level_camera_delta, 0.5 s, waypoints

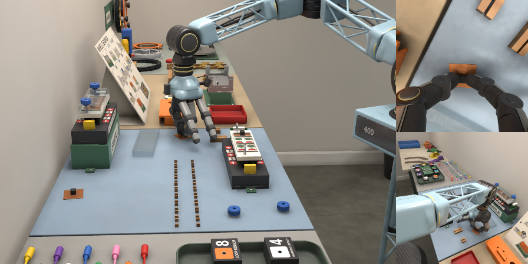R -43 532 1455, 0 100 0, 53 0 -85, 9, tips 0 -17 176, 30 122 159, 0 16 178, -30 122 159. Camera 558, 0 35 94, 100 0 0

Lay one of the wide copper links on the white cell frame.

R515451481500482500491t500507497i500485511m500491496r500485511
